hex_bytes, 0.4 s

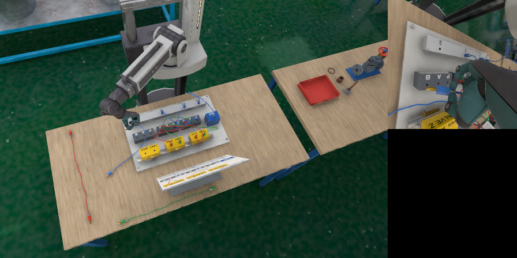R -218 1306 621, 28 80 -53, 45 38 81, 0, tips 16 38 104, 23 54 103, 7 32 70, -8 29 64, -17 31 57. Base. Camera 2276, 8 90 43, 100 -9 0

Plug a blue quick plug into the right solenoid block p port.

6A19568EC8564E5B1FFFF800800800800800800800800800800800800800800800800800800
